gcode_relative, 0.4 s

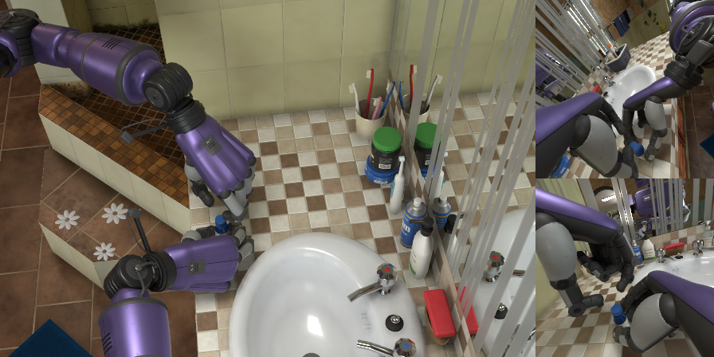R 598 411 892, 17 75 -64, 98 -21 1, 27, tips 26 54 217, 40 107 219, 11 108 219, -18 75 98, -39 73 89. L 599 418 978, -1 0 -100, -66 75 1, 17, tips 29 -52 195, 29 -114 198, 11 -76 129, -17 -70 116, -38 -68 104. Camera 651 -658 2458, 4 61 -79, 99 -11 -4

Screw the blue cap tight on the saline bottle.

T1 G91 G1 X0.0 Y0.0 Z0.0 A0.0 B0.0 C0.0 S11.8
T2 G91 G1 X-0.5 Y0.7 Z6.4 A0.3 B0.1 C15.7 S16.8
